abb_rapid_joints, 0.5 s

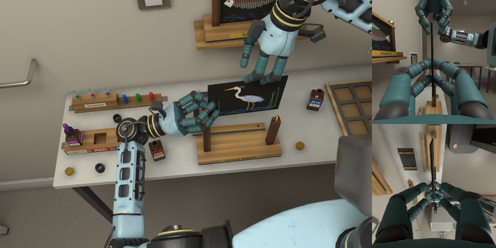R joints 100 12 -66 84 -79 101 78, 435 48 368, 1 28 -96, -100 2 0, 24, tips 19 -20 131, 19 20 131, -19 20 131, -19 -20 131. L joints 7 28 -3 97 -44 80 -171, 433 136 248, 1 -95 31, -100 -1 0, 0, tips 18 3 130, 19 -9 129, -19 -8 130, -19 4 130. Torso joints 713. Base. Camera 11 199 894, 51 1 -86, -10 -99 -7
T_ROB_R: MoveAbsJ [99.8,12.4,-65.6,84.3,-78.6,100.8,78.0], vmax, fine, tool0;
T_ROB_R: g_MoveTo 23.5;
T_ROB_R: Set_thumb [18.7,-19.8,131.0];
T_ROB_R: Set_index [18.6,19.9,131.4];
T_ROB_R: Set_middle [-18.6,19.9,131.1];
T_ROB_R: Set_ring [-18.6,-20.3,131.4];
T_ROB_L: MoveAbsJ [6.8,28.4,-3.3,97.2,-44.0,80.0,-171.5], vmax, fine, tool0;
T_ROB_L: g_MoveTo 0.0;
T_ROB_L: Set_thumb [18.3,3.3,129.7];
T_ROB_L: Set_index [18.6,-9.4,129.4];
T_ROB_L: Set_middle [-18.6,-8.4,129.7];
T_ROB_L: Set_ring [-18.6,4.2,129.7];
Set_torso [712.9];
Set_base [0.0,0.0,0.0];

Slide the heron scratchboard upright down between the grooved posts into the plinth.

T_ROB_R: MoveAbsJ [96.8,13.3,-67.2,85.6,-79.8,99.1,76.0], vmax, fine, tool0;
T_ROB_R: g_MoveTo 23.4;
T_ROB_R: Set_index [18.6,20.0,131.3];
T_ROB_R: Set_middle [-18.6,20.0,131.0];
T_ROB_R: Set_ring [-18.6,-20.4,131.3];
T_ROB_L: MoveAbsJ [6.8,28.3,-3.3,97.1,-44.0,80.0,-171.5], vmax, fine, tool0;
T_ROB_L: Set_thumb [18.3,-16.8,116.7];
T_ROB_L: Set_index [18.6,21.6,108.5];
T_ROB_L: Set_middle [-18.6,24.3,105.0];
T_ROB_L: Set_ring [-18.6,-25.2,109.4];
Set_base [-0.1,-0.1,0.0];
